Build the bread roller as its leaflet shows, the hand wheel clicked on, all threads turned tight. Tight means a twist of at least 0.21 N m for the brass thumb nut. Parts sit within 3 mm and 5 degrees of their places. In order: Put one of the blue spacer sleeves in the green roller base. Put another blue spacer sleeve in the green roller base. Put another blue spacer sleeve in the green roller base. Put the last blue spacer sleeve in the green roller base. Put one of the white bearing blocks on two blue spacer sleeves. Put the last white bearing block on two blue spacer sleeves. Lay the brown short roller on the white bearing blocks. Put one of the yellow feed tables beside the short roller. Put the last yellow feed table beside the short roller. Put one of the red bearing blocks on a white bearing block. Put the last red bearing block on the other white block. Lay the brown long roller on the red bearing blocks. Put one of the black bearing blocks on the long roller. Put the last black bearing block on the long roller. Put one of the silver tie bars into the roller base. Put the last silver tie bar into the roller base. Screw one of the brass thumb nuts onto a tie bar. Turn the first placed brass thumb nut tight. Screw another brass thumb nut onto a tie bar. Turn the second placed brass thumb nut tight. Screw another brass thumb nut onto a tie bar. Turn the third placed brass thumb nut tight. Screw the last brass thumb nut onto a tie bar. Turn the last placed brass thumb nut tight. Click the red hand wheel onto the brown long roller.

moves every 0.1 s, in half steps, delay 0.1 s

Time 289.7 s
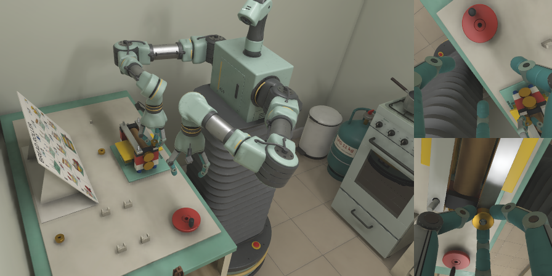C539 R470721505500600500600500500021t500482646i516509646m483510647e438665568 L503700453500600500413500451078t500547646i540476647m459477647e559653412

R504498502500632500500
R504496502500632500500
R504498502500632500500e507548495
R502498501500632500500
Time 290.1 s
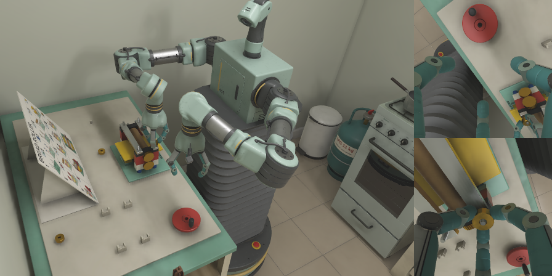C539 R471721506500600500576499435021t500482646i516509646m483510647e438673567 L503700453500600500413500451078t500547646i540476647m459477647e559653412

R502498501500632500500
R502498501500632500500
R501498503500624500500
R501498503500586500500
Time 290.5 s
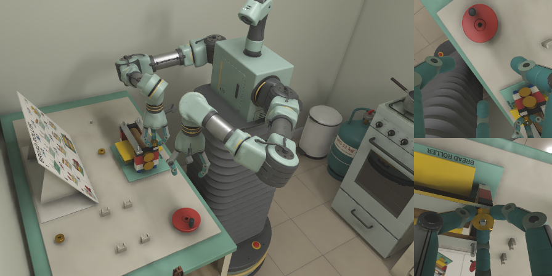C539 R471721505500600500505500400021t500482646i516509646m483510647e440680566 L503700453500600500413500451078t500547646i540476647m459477647e559653412

R501498503500544500500
hold
hold
hold
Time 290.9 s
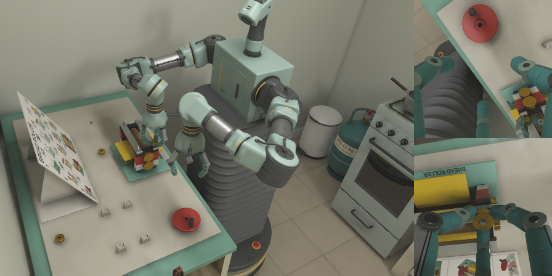C539 R471721505500600500486500401021t500483646i516509646m483510647e440682565 L503700453500600500413500451078t500547646i540476647m459477647e559653412

R499496502500494500500t500508497i490497496m511493494
R499496502500488500500t500503499i496499499m504497498
R501498503500470500500t500499500i501500500m499500500
R501498503498450499500t500498500i502501500m498501500
R499498502498418499500t500497500i503502500m498502500
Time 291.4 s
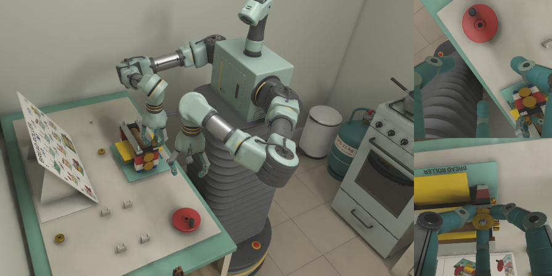C539 R471721505500600500502500400025t500480647i517510646m481510647e440680566 L503700453500600500413500451078t500547646i540476647m459477647e559653412

R501498503500394500500t500496500i504502500m497503500
R501498503500378500500t500495499
R503496504500374500500t500497500m498501500
R501496503500372500500e494464503
